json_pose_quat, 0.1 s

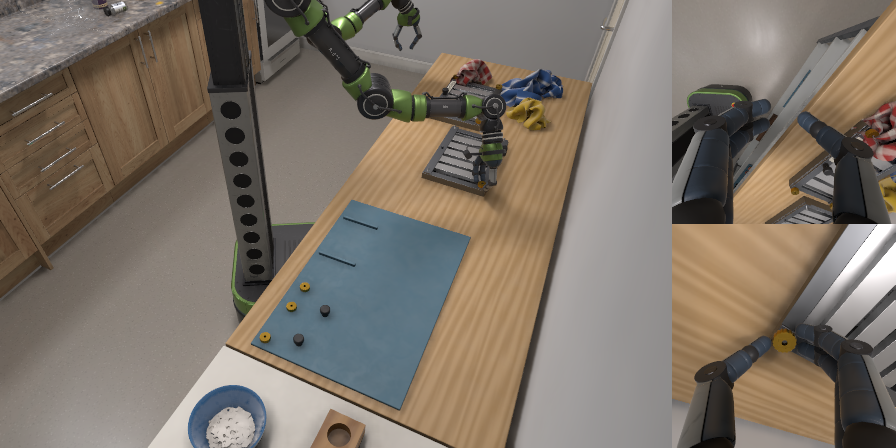R 652 -312 906, -1 2 -100, -11 99 2, 27, tips 0 -23 145, 12 21 146, -12 22 146. L 541 476 998, 0 -1 -100, 100 -4 0, 30, tips 0 24 145, 12 -23 146, -12 -23 147. Base. Camera 103 -1499 1904, 5 72 -69, 100 -8 0
{"right": {"position": [0.652, -0.312, 0.906], "rotation": [0.006, 0.054, -0.998, -0.009], "gripper": 0.027, "thumb": [0.000, -0.023, 0.145], "index": [0.012, 0.021, 0.146], "middle": [-0.012, 0.022, 0.146]}, "left": {"position": [0.541, 0.476, 0.998], "rotation": [0.003, 0.721, 0.693, -0.002], "gripper": 0.030, "thumb": [0.000, 0.024, 0.145], "index": [0.012, -0.023, 0.146], "middle": [-0.012, -0.023, 0.147]}, "base": [0.000, 0.000, 0.000]}

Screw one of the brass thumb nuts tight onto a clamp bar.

{"right": {"rotation": [0.001, 0.396, -0.918, -0.001], "gripper": 0.021, "thumb": [0.000, -0.018, 0.144], "index": [0.012, 0.018, 0.145], "middle": [-0.012, 0.018, 0.145]}, "left": {"position": [0.541, 0.476, 0.997], "thumb": [0.000, 0.023, 0.145], "index": [0.012, -0.022, 0.146]}}
